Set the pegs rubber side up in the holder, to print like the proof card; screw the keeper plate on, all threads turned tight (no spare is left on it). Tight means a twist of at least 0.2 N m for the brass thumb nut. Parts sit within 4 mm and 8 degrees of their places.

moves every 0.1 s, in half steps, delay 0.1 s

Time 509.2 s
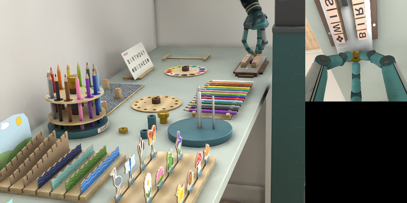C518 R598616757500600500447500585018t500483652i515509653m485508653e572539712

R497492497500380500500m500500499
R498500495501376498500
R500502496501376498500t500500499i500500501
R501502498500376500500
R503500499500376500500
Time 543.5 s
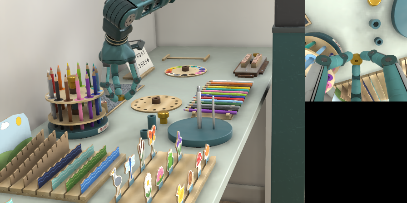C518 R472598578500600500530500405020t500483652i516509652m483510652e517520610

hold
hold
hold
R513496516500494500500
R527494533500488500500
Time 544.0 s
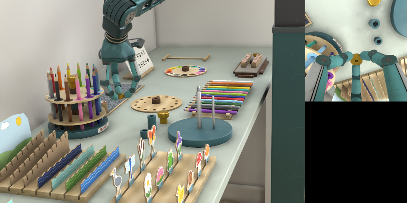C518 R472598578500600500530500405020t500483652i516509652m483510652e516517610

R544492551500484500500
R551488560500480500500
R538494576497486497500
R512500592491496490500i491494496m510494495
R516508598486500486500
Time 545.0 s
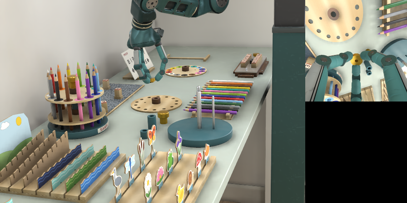C518 R495598616514598484544480413020t500483652i516509652m483510652e545548652

R578508593491506481500
R577510595491512479500
R577510597489522480500
R577510601488532482500
R569512605493544480500
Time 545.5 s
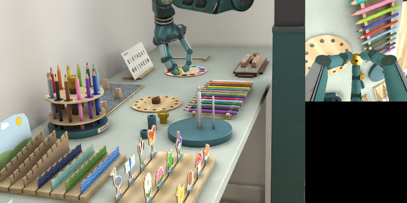C518 R516600640527592471531463412020t500483652i516509652m483510652e568549666

R552514610500558474500
R540516606501570472500
R537512593498576480500
R545510575497578486500
R560506558496578490500
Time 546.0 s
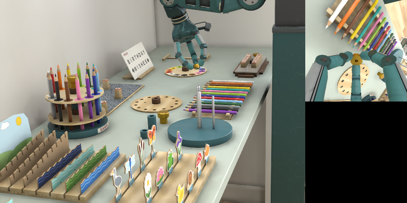C518 R531603666523584451475457413020t500483652i516509652m483510652e575547655

R575504544498578490500
R583502535509572495500
R587504530520562498500
R587508541540536502500
R585512561561506499500
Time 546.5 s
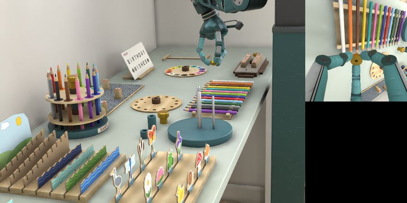C518 R549604677491585448426460446020t500483652i516509652m483510652e569545638

R580512583563484489500
R573512595553474481500
R563514598539484484500
R556514588528500490500
R550510562519510495500
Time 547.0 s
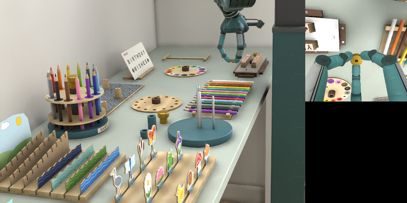C518 R568608698498599490429491430020t500483652i516509652m483510652e559541626

R545506532514512497500
R534502506509510499500
R523502492503508499500
R510500491501504498500
R503500497
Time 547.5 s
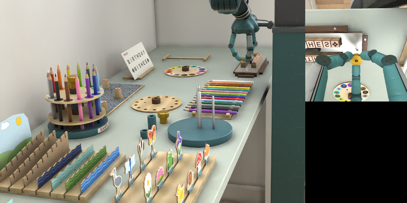C518 R578609705499600500423499437020t500483652i516509652m483510652e550543630

hold
hold
R503514499
R503526497
R503526499
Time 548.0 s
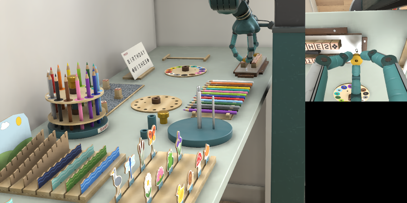C518 R579610705500600500422500437020t500483652i516509652m483510652e550543630

R502518501
hold
R500502500
hold
hold
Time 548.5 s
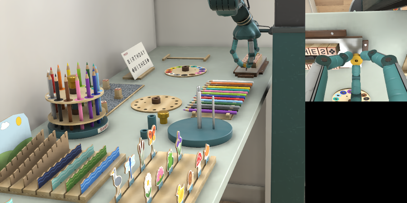C518 R579615704500600500422500437020t500483652i516509652m483510652e550543631

hold
R500502500500502500500
R500504500
R500506500
R498508499
R498510499
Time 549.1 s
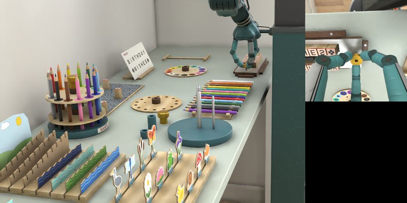C518 R579615704500600500422500438020t500483652i516509652m483510652e550543631

R500508500
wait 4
Rt500504499i495497498m505496498
Rt500501500i499500500m501500500
Rt500499500i501500500m499500500
Rt500498500i501501500m499501500
Rt500498499i502501499m498501499
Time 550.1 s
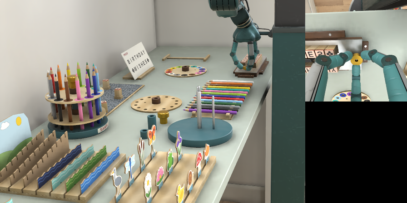C518 R579617704500600500422500438023t500482653i518510653m482511652e550543631

Rt500497499i502501499m498501499
Rt500497500i503502500m497502500
Rt500496500i502501500m498501500
Rm500500501
hold
R497496501t500499500
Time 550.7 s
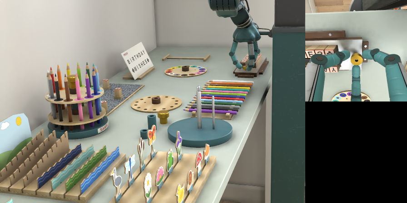C518 R579617704500600500422500438031t500477652i521512652m479512652e550543631

R497490501m500500501
R497484501m499500500
R498482499
R498486499
hold
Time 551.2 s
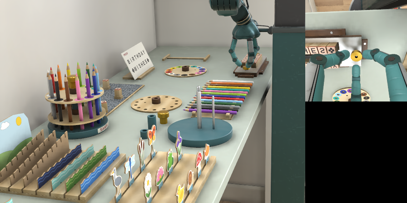C518 R579614704500600500422500438031t500476652i521512652m479512653e550543630

R500498500
hold
hold
R500502500500482500500t500504500i497498500m504497500
R500504500500464500500
R500504500500456500500t500504500i497498500
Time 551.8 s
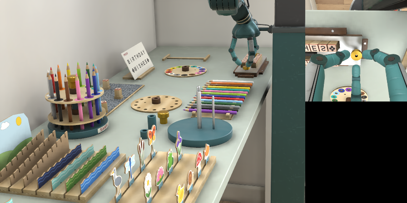C518 R579613704500600500427500431028t500478652i520511652m480511653e550543630

R500502500500458500500t500504500i496498500m504498500
R500500500500474500500t500501500i499499500m501499500
Rt500503499i496498499m505497498
R500498500500498500500t500501500i499499500m502499500
Ri498499499m503498499
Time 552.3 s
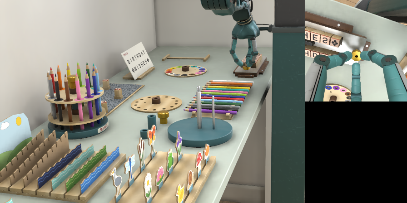C518 R579614704500600500445500416020t500482652i516509652m484509652e545542630

Rt500504499i495497498m505497498
R500502500t500500501i499500501m499500501
R500508500t500502499i498499499m502499499
R500514500500504500500t500498501i502501502m497502502
R500512500500526500500m498501501
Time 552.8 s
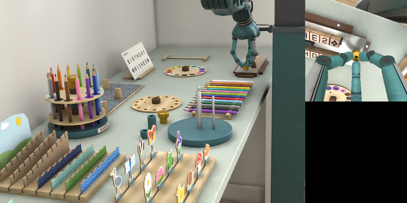C518 R579614704500600500445500416013t500485652i513507651m488507652e545542630

R499508502500550500500t500499501
R497508501500564500500i503502503m498501501
R499508502500576500500
R499508502502596501500i504503504m498501501
R499508502502612501500i505503504
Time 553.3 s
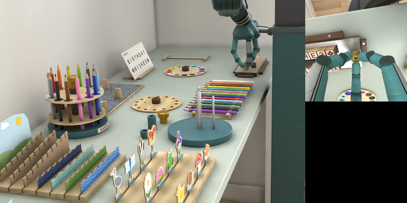C518 R579615704500600499411500453015t500483653i512507651m486508653e552544632

R497508503500620500500
R498510504498626499500i506504504
R498510504498626499500i507504504m500500499
R498506504500596500500i508504505
R498496504500508500500i508505505
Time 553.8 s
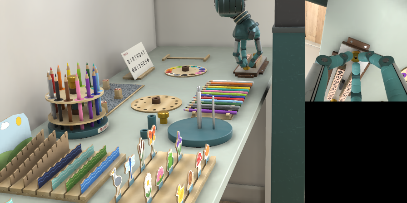C518 R579615704500600500411500546015t500483653i512507651m485509653e556548647

R499488502500424500500i509505505
R499492497499384497500i504502501
R500498496501376498500i497498498
R501502498502376501500
R500500500502382501500i496498498
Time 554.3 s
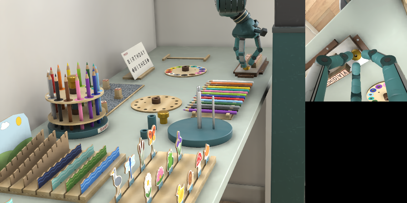C518 R579613704500600499401500485019t500483653i517510654m485509652e556546639

R499500502503402499500
R499500502503422499500
R500500500502430501500
R503504499502450501500
R503512499501476498500
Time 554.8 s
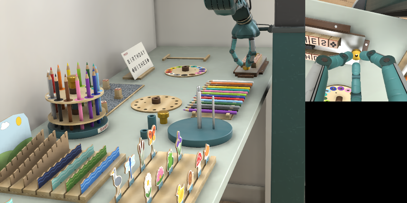C518 R578614704499600500441499419017t500483653i515509653m485509652e547542630

R500514500500510500500
R500510500500540500500
R500506500500560500500
R500504500500570500500
R500504500500588500500t500499500
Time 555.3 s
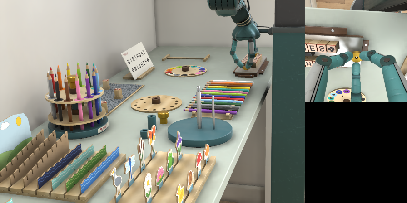C518 R579615704500600500423500436017t500484652i515509652m485509652e549543630

R500504500500608500500
R500504500498620499500
R500504500498624499500
R499504502498626499500
R499504502498620499500
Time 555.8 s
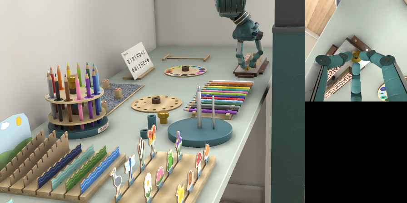C518 R579615704500600501404500528017t500483652i514508652m485509652e556547642

R500494500498546499500
R500484500498454499500t500501500
R500486500500394500500
R499496497500378500500
R500502496500376500500
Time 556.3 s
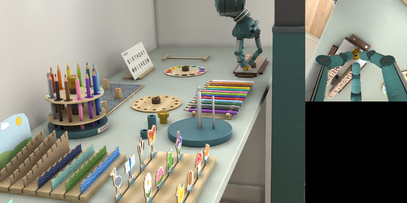C518 R579613705499600500401499516017t500483652i515508653m485509652e556547644

R501502498500378500500
R502500501503394499500
R499498502503416499500
R500498500502428501500
R502502501502440501500
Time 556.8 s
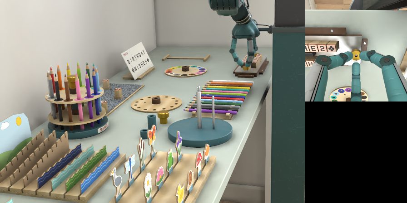C518 R578614704500600499429499430017t500484652i515508653m485509652e550543630

R502510501503464499500
R501516498501496498500
R501512498500530500500
R500506500499554502500
R498506499499566502500
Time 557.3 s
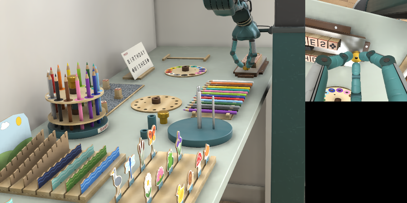C518 R579615704500600500435500424016t500484652i513508651m485509652e546542630

R497506501500580500500
R499506502500600500500i502501502
R499506502501616498500
R499506502499624497500i503502502
R499506502498626499500m501500500
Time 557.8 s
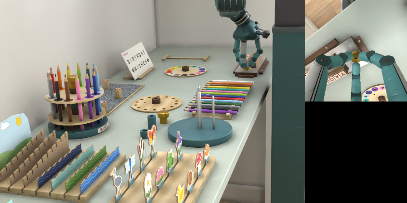C518 R579615704500600501400500497016t500483652i513507651m485509652e555546637

R498506504498626499500i504502503
R499500502498580499500
R499490502498488499500i505503504m501499501
R500486500500414500500
R501490498501382498500i499500499
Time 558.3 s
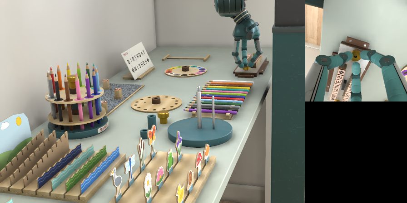C518 R579614705499600500410500544019t500483653i517510654m486508653e556548649

R502498496501378498500i498499498
R501502498500376500500m500500499
R500500500502386501500i499499499
R499500502503408499500
R500500500503424499500
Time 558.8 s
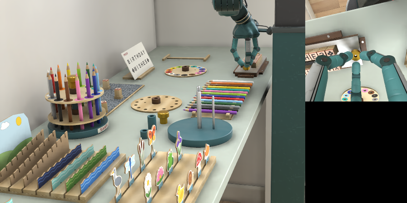C518 R579614704499600499417499444017t500483652i515509653m486508652e553544632

R500500500502432501500
R502504501503454499500
R504514502
R501514498500518500500
R500508500499548502500
